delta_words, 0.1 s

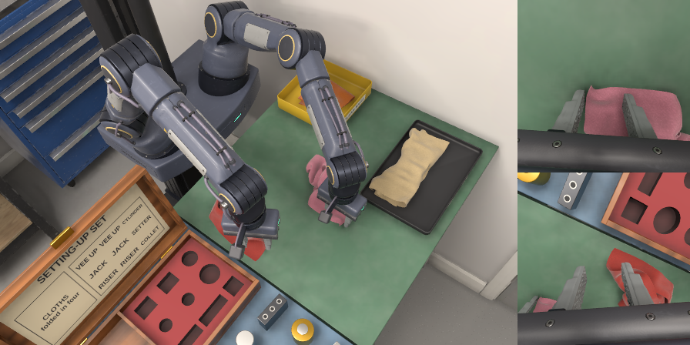R -102 929 435, 0 100 0, -99 0 15, 42. L 94 1077 567, -4 100 3, -78 -5 63, 46. Camera 1091, -9 83 55, 99 10 0

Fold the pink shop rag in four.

R right 0 L down 2 tipaway 0 close 4
